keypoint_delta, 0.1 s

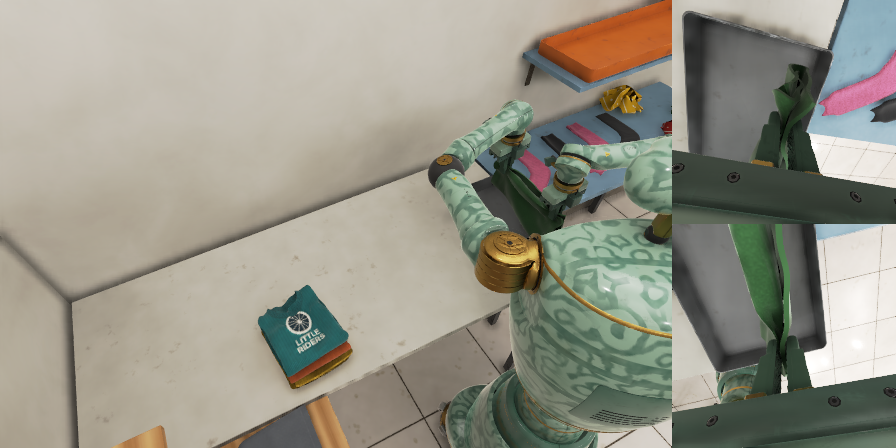R 563 943 827, 9 99 4, 90 -10 43, 8. L 474 940 1026, 10 99 5, 90 -12 42, 10. Base. Camera 1914, -5 75 66, 100 6 0

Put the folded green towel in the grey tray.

R496522498507500502499500498 L496522498499499499507499503
